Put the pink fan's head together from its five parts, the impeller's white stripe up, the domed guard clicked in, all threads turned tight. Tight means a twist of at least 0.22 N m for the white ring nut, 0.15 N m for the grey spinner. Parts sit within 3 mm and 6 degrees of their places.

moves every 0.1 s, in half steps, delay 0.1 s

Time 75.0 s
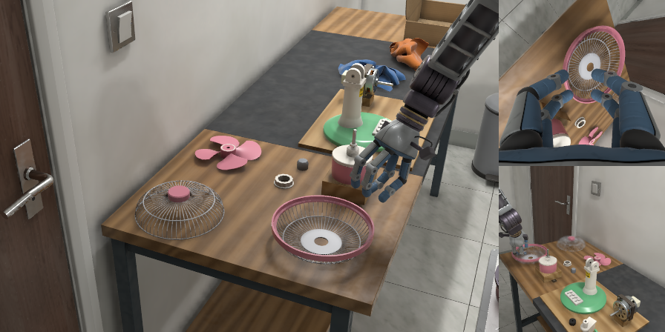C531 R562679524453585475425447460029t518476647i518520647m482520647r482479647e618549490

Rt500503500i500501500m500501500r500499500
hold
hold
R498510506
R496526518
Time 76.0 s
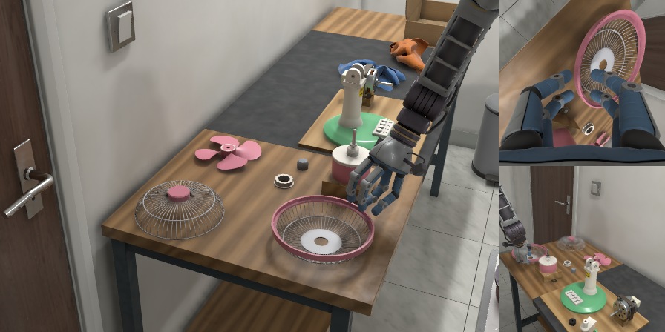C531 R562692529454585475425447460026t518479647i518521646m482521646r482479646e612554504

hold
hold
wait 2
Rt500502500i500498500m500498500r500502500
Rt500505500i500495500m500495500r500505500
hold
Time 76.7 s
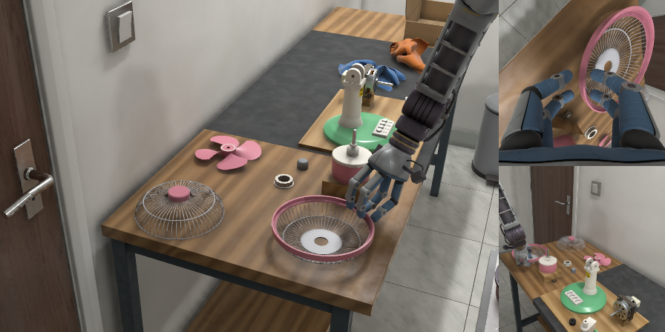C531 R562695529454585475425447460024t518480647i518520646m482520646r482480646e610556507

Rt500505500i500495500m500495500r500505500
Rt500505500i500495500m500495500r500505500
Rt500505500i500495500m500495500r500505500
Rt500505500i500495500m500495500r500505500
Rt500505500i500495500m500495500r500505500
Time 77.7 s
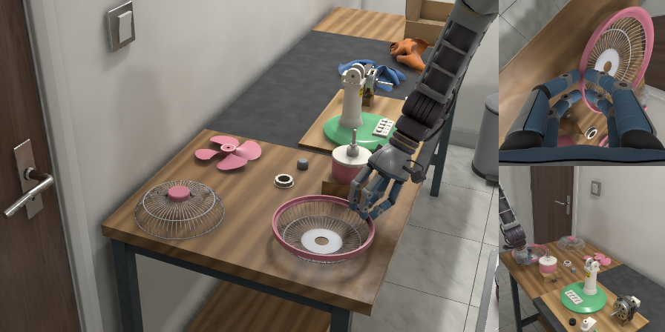C531 R562695529454585475425447460003t518492647i518511647m482511647r482492647e610556507

Rt500522488i500468481m500468481r500529481
Rt500522488i500468481m500468481r500529482
Rt500521488r500527484
hold
Ri500469481r500526484
hold
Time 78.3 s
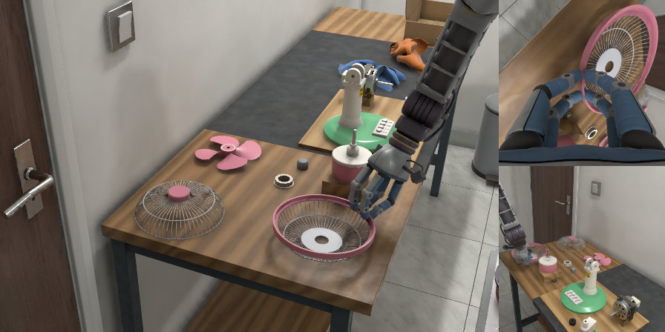C531 R562695529454585475425448460000t519494646i518509646m482509646r482495645e610556507

R502496501
R502484501
R502464501
R502432501499504502500
R505406507499510502500
R510388516499516502500
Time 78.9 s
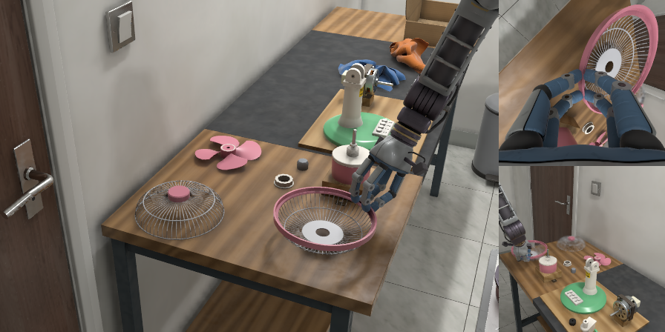C531 R562685529453585476424447461000t519494646i518509646m482509646r482495645e616551496

R516386528500520500500
R525388543500522500500
R534398557499522502500
R544416573499522502500i500468480m500468480r500525485
R550432585499522502500
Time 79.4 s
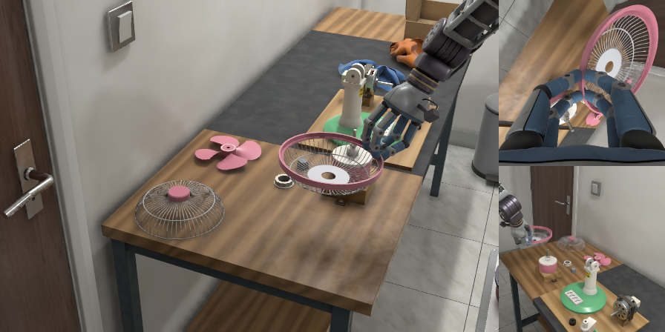C531 R567660538450585484419447474000t519494646i518509646m482509646r482495645e626546480

R554448596500522500500
R558462601500520500500
R557476599500516500500
R552488586500512500500
R533504559
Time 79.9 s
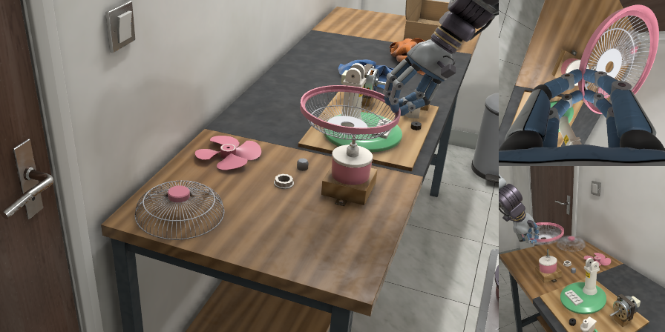C531 R583647564447585493416447489000t519494646i518509646m482509646r482495645e629547488

R517516531
R504514511
hold
R500500500500502503500t499520488r500525486
hold
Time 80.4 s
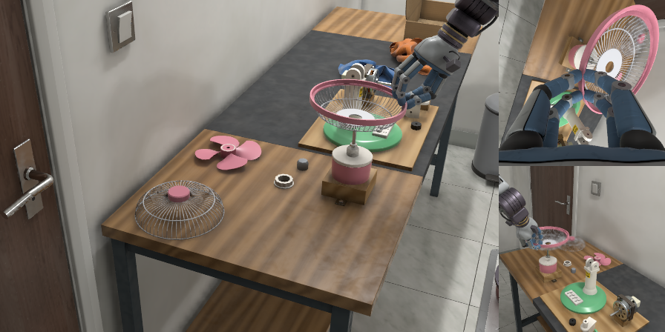C531 R586649570448585494416447491000t519494646i518509646m482509646r482495645e629548492

hold
R500502500
R499516502500498497500
R497534500498498493500
R497552500499500492500
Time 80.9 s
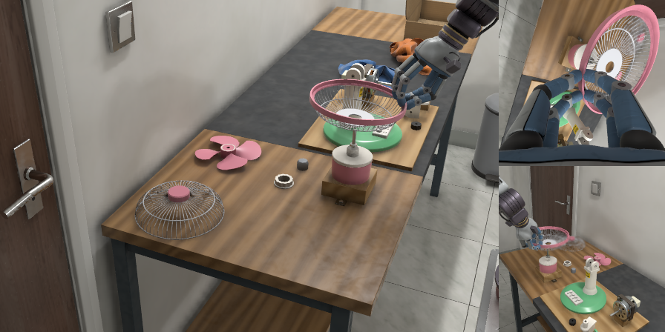C531 R586651570448585494415448491000t519494646i518509646m482509646r482495645e629549494

R499560502
R500558500500500497500
R500546500r501524487
R498526499
hold
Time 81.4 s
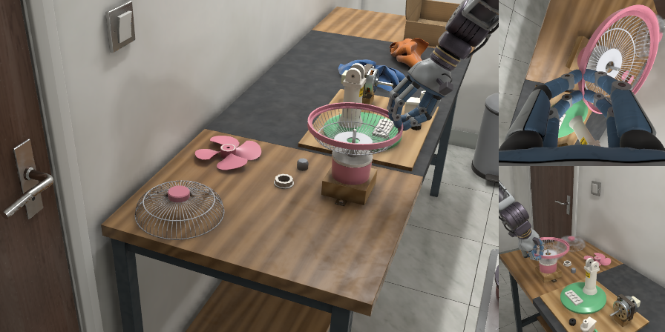C531 R586664570451587493413451491000t519494645i518509646m482509646r482495645e627551500

hold
hold
hold
R503500500
R504500498
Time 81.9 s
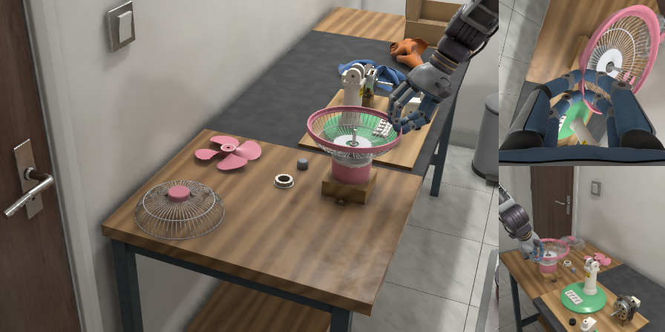C531 R586665570451587494413451491000t519494645i518509646m482508646r482494645e627551501

R504502498
R501506498
R500510500
R500510500
R500510500
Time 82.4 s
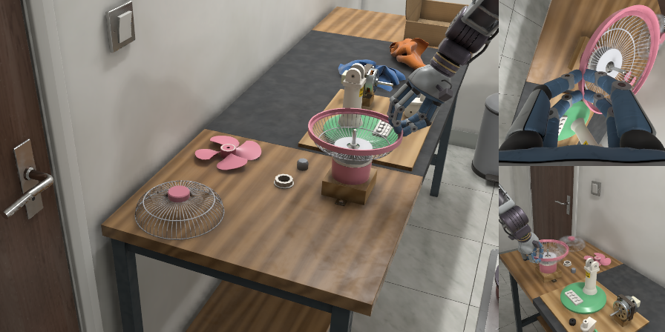C531 R586667570451587494413451491000t519494645i518509646m482508646r482494645e627551501

R500512500
R500512500i501468479r501524487
R500510500
R500510500
R500512500
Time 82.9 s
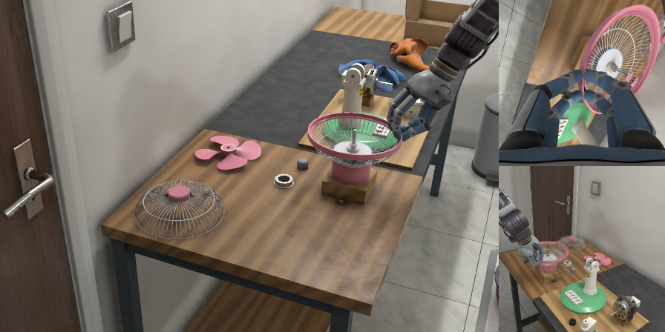C531 R586669570451587494413451491000t519494645i518509646m482508646r482494645e627552503

R498512499
R500510500
R500508500i501468479m501468479r501523488
R500498500
hold
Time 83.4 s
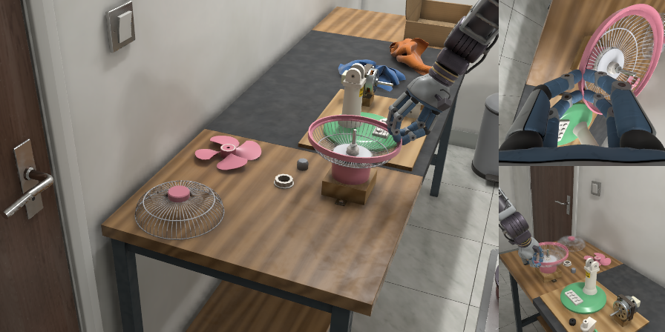C531 R587672570451587494413451491000t519494646i518508646m482508646r482494645e627552505

hold
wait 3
Rt500514493i501478488m501478488r501516493
R500498500t500503499i500494498m500494498r500504499
Rt500499500i500501500m500501500r500499500
hold
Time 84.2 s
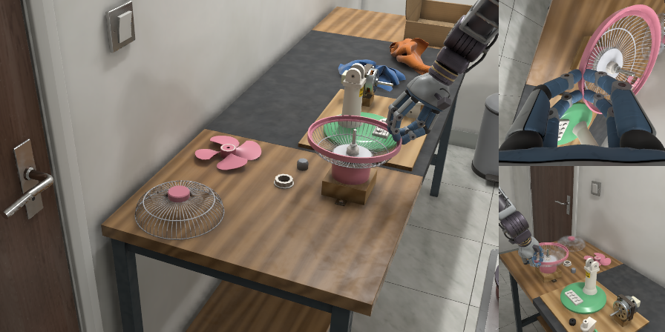C531 R586671570452587494413451491001t519492646i518510647m482510647r482493646e627552504

Rt500500499i500500499m500500499
Rt500500499i500500499m500500499r500499500
Rt500497500i500502499m500502499r500496500
R500498500t500491500i500507499m500507499r500490500
R500484500t500487501i500511500m500511500r500487501
R497466500t500487501i500512501m500512501r500487501
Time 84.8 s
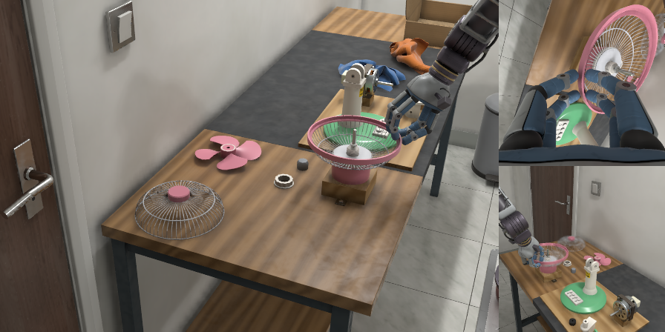C531 R586671570451587494413451491013t519486646i518515646m482515646r482487646e627552504

R479440501501498496500t500489501i500512501m500511501r500488501
R455426503501494488500t500490500i500511500m500510500r500489500
R419436505502488481500i500507500
R390460510503484477500
R372484511504482472500
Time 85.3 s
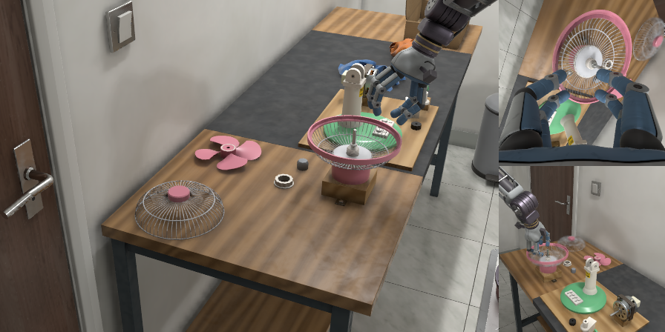C531 R572656571462592492409461484045t519469647i518530647m482530646r482470647e621550498

R369492511507480472500
R366502512508478471500
R366506512509480469500
R367512510509480472500
R370516510510482475500
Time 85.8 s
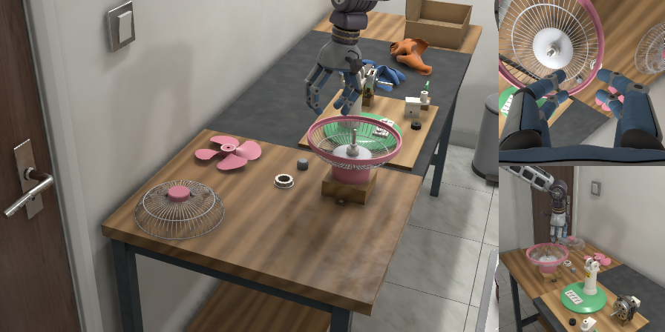C531 R538656574490599494407488466045t519469647i518531647m482531646r482469646e599560507

R374532508509482476500
R384552505509486479500
R414582503507490488500
R447604499
R488612499
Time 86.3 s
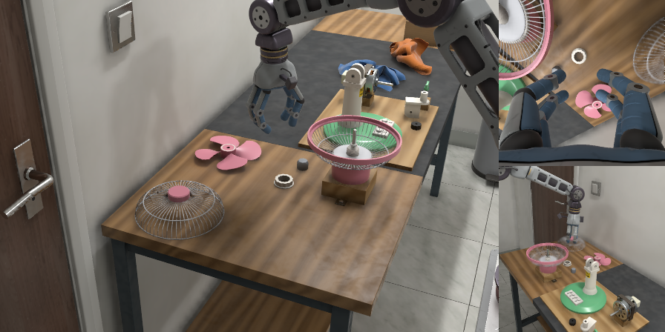C531 R515669575505600499410504456045t519469647i518531647m482531646r482469646e579574514

R515604494
R527576495
R522550494500500500500
R512522497
hold
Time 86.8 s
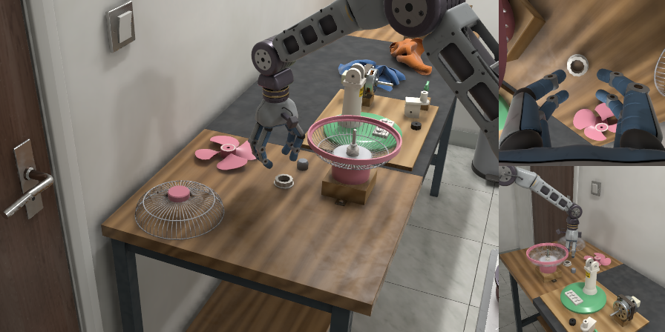C531 R518690574505600499410504456045t519469647i518531647m482531646r482469646e575580518

hold
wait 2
R507510498
R513524493
R517544491
R516554492
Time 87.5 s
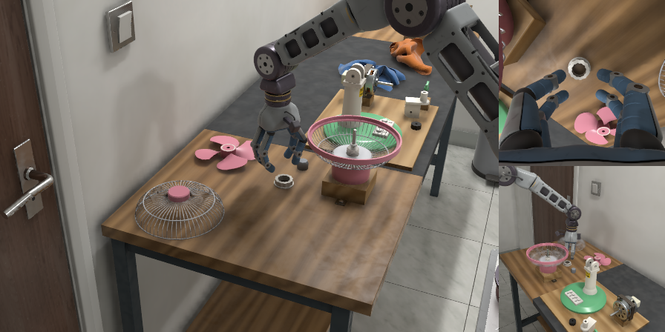C531 R519693573505600499410504456045t519469647i518531647m482531646r482469646e575580518

R511550496
R505536497
R501520498
hold
hold
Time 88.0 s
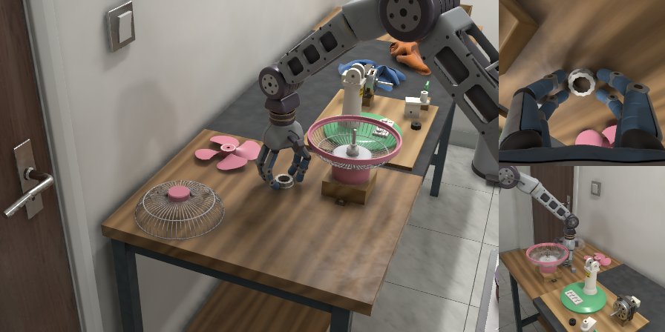C531 R521703572505600499410504456045t519469647i518531647m482531646r482469646e573583520

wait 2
Rt500503500i500496500m500497500r500503500
Rt500507500i500493500m500493500r500507500
Rt500510500i500490500m500490500r500510500
Rt500511500i500489500m500489500r500511500
Rt500502499i500496499m500497499r500503499
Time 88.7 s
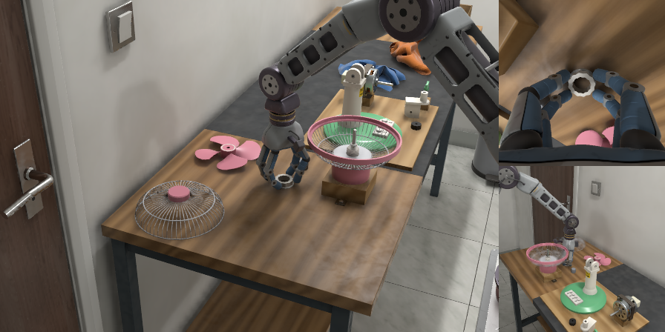C531 R521703572505600499410504456027t519479647i518522647m482522647r482478647e573583520

Rt500506498i500491497m500491497r500509497
Rt500510496i500484493m500485494r500516494
Rt500513496i500481493m500482494r500519493
Rt499507498i500489497m500491497r500511497
hold
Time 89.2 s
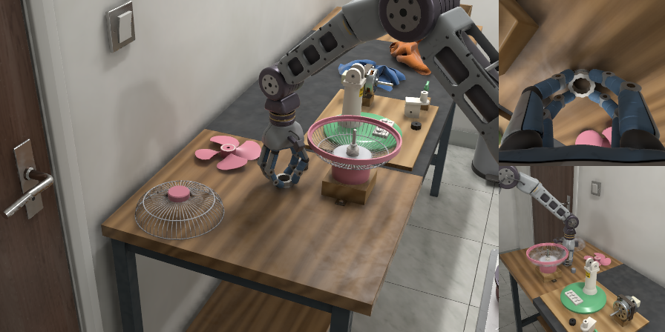C531 R521703572505600499410504456020t519482646i518518645m482518645r482482645e573583520

hold
R499484502500498500500
R497464500500496500500
R492438501500484500500
R483424502500472500500
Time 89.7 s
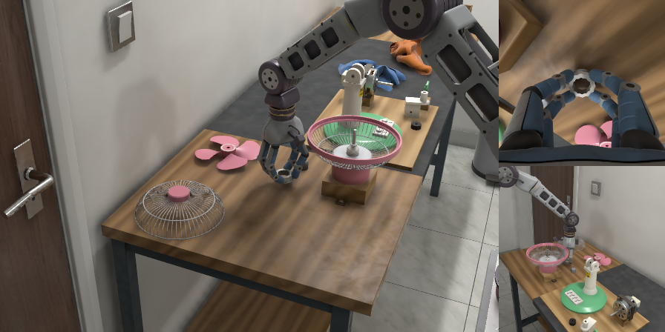C531 R521696572505600499412504452021t519481646i518518646m482518645r482481646e575580518

R480416502500464500500
R480416502500458500500
R483408502500450500500
R490400500500440500500
R521398496500428500500
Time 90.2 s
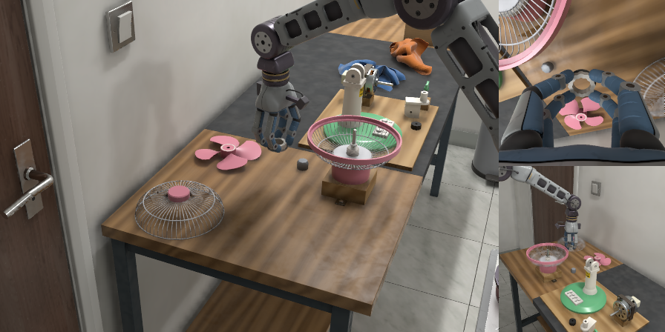C531 R516673572504600502439504421021t519481646i518518646m482518645r482481646e578573512

R559406490500418500500t500508497i500488496m500490497r500511496
R597430487500416500500t500509496i500486495m500488496r500513495
R618460483498416499500t499510496i500484494m500486495r500515494
R630486483498420499500t499511496r500516494
R630498483500428500500t499510496i500483493
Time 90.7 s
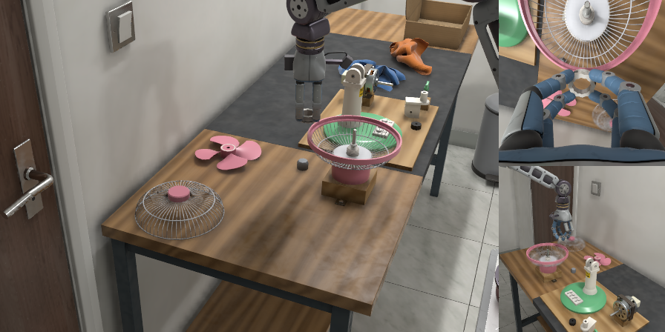C531 R536658570502600504499504400020t519482645i518518646m482518645r482482645e593560504

R619510484500442500500m500485495
R600522487500456497500
R560540491500474497500
R525550497t499506498i500490497m500492498r500510497
R504550498
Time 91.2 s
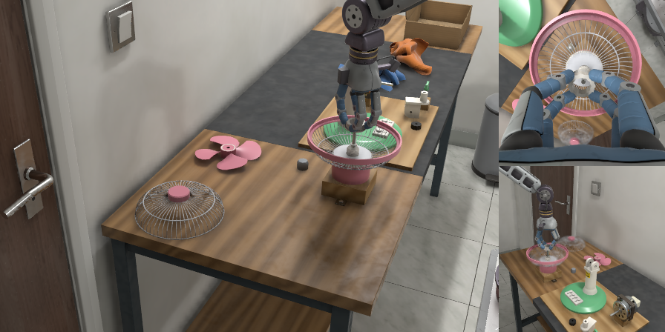C531 R560665566501600505538504408020t519482645i518518646m482518645r482482646e608553497

R500538500m500491497
R500522500i500489496
hold
R500500500
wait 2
R498500499499500502500
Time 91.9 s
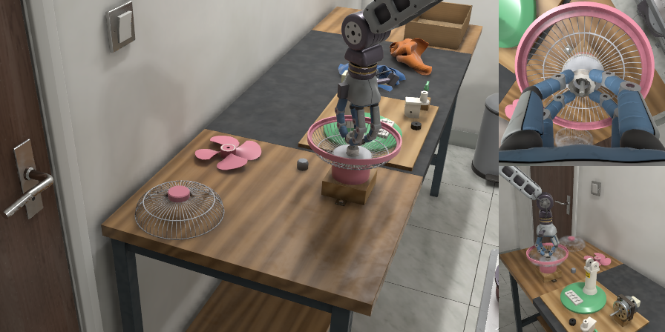C531 R561670566501600505538504407021t519482646i518518646m482518646r482482646e606554500

R496500499496500502500
R496502499494500501500
R498506499
R501510498
R500512500
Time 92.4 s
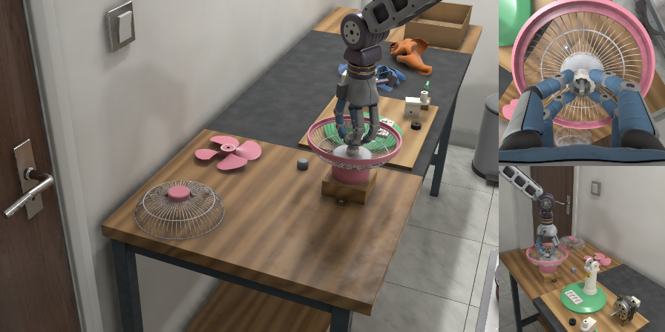C531 R560671566501600502538502407021t519482646i518518646m482518646r482482646e606555501

R500512500
R500512500
R500510500
R500510500
R500510500
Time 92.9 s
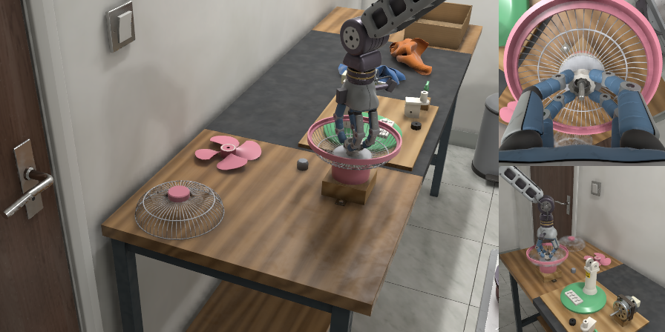C531 R560674566501600502538502407021t519482646i518518646m482518646r482482646e605555502

R500512500
R500512500
R500498500i500488496r500511496
Ri500489496
hold
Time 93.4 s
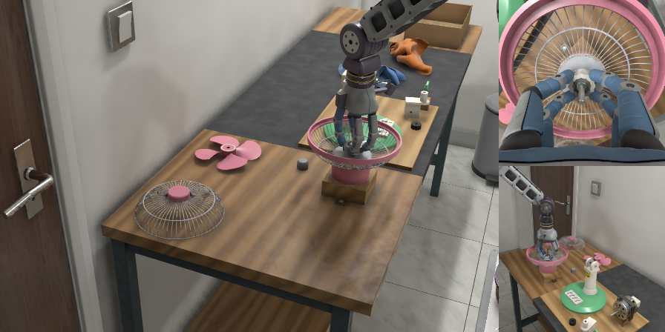C531 R560675566500600502538502407020t519482646i518518646m482518645r482482646e604556503

hold
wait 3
R500504500
R500508500
R500512500
R500510500
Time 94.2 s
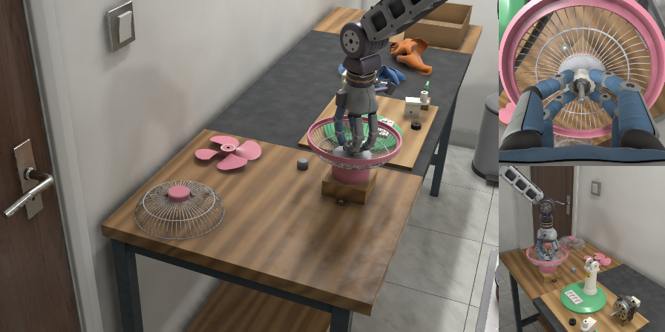C531 R560676566501600502538502407020t519482646i518518646m482518645r482482646e604556503

hold
Rt499507497i501488495m501490496r501512495
Rt499509497i501486495m501487496r501514495
Rt499510496i501484494m501485495r501516494
R500504500
R500506500
R500508500
hold
R500500500
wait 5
R500502500500524500500t499506498i501489496m501491497r501510496
R500502500500554500500
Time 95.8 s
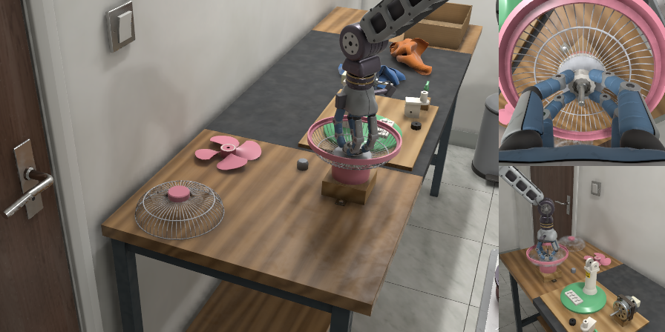C531 R560677566500600502538502407020t519482645i518518646m482518645r482482645e604556503

R500502500500586500500r501510497
R500502500500608500500t500508497i501488495m501489496r501512496
R500502500501620498500t500509497i501486495m501487496r501514495
R500502500501622498500t499511496i501484494m501485495r501516494
R500502500500622500500
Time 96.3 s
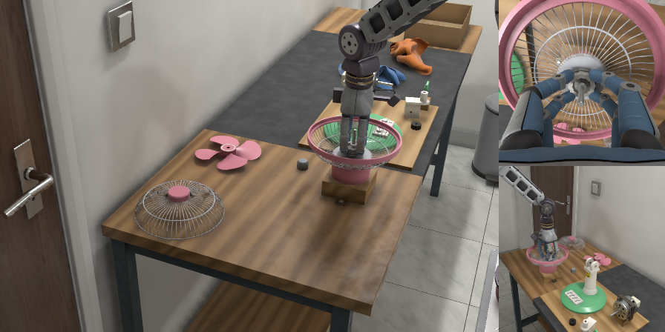C531 R560677566502600501455502411020t519482645i518518645m482518645r482482645e603557504

R500502500500624500500t499510496m501486495
R500502500500624500500i501484494m501486495r501516494
R500502500501624498500
R500502500500624500500
R500502500500622500500
